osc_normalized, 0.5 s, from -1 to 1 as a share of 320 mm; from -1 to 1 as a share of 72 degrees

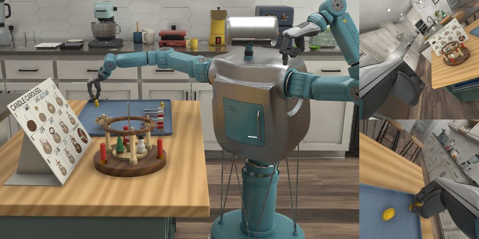R 266 -860 37, 0 0 -100, 17 -98 0, 6, tips 15 34 124, 24 52 125, 6 59 125. L 420 316 381, 23 -11 -97, -87 42 -26, 0, tips 21 -44 80, 17 -47 124, 6 -43 74. Base. Camera 1701 994 626, -72 -63 -30, -66 75 0

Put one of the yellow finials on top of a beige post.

[0.003, 0.005, 0.116, 0.000, -0.001, 0.007, 1.00, 0.001, 0.009, -0.004, -0.003, -0.009, -0.001, -0.001, -0.007, -0.003, 0.000, 0.000, 0.000, 0.000, 0.000, 0.000, 1.00, 0.000, 0.000, 0.000, 0.000, 0.000, 0.000, 0.000, 0.000, 0.000, 0.000, 0.000, 0.000]
